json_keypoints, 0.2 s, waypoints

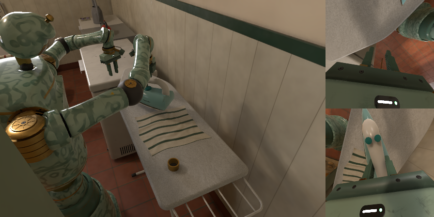R 520 140 1052, 6 16 -98, 76 63 15, 29. L 390 383 1027, 0 0 -100, -87 -50 0, 34. Camera 260 -738 1561, 28 75 -60, 92 -39 -5
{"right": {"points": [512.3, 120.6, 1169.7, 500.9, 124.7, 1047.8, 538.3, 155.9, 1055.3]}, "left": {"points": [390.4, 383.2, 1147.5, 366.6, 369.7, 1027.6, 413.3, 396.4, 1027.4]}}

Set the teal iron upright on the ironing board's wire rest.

{"right": {"points": [514.1, 97.5, 1179.6, 513.4, 111.8, 1060.0, 528.7, 124.6, 1063.1]}, "left": {"points": [389.2, 382.7, 1148.7, 365.7, 369.0, 1028.7, 412.0, 396.3, 1028.6]}}
